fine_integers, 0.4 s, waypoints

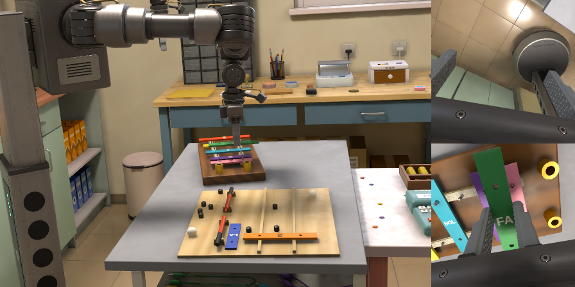R 479 -269 909, 0 0 -100, -44 -90 0, 25. L 498 308 1156, 0 0 -100, -34 -94 0, 110. Base. Camera -385 -1871 1413, 43 86 -27, 89 -46 -7
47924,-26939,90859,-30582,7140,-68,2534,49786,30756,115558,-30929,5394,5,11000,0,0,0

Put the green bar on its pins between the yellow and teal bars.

51686,-16092,90582,-30719,6538,-92,1949,49778,30752,115545,-30935,5396,5,11000,6,0,-4
